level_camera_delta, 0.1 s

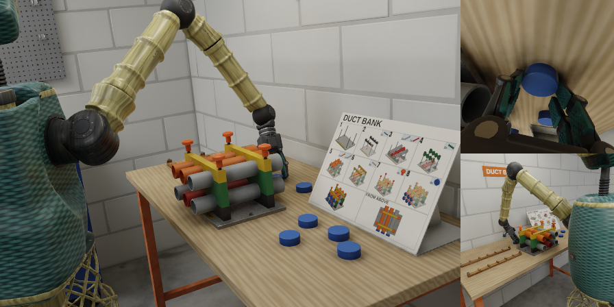R 115 497 1518, 8 88 -46, 98 0 18, 53. Base. Camera 526, -3 25 97, 99 10 0

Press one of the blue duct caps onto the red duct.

R498485508500500500490 B500500500
